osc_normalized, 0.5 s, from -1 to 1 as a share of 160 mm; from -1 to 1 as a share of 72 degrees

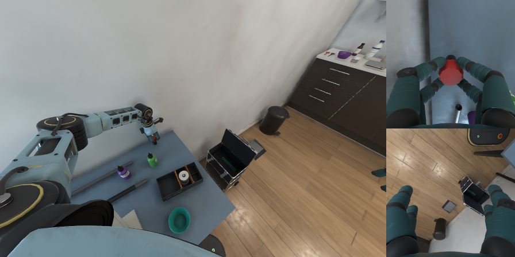R 370 -433 1195, 0 0 -100, 0 100 0, 112, tips 19 -66 131, 19 66 131, -19 66 131, -19 -66 131. L 512 406 864, 0 1 -100, -53 -85 -1, 15, tips 19 16 129, 19 -15 130, -19 -15 130, -19 16 130. Base. Head 18 48. Camera 129 24 1498, 63 21 -75, 31 -95 0

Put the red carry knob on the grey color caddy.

[-0.002, 0.000, 0.000, 0.000, 0.000, 0.000, -1.00, 0.000, 0.000, 0.000, 0.000, 0.000, 0.000, 0.000, 0.000, 0.000, 0.000, 0.000, 0.000, -0.154, -0.238, 0.390, -0.004, -0.002, 0.403, 1.00, -0.004, -0.030, -0.010, 0.000, 0.045, -0.026, 0.000, 0.045, -0.026, 0.000, -0.042, -0.020, 0.000, 0.000, 0.000, 0.000, 0.000]
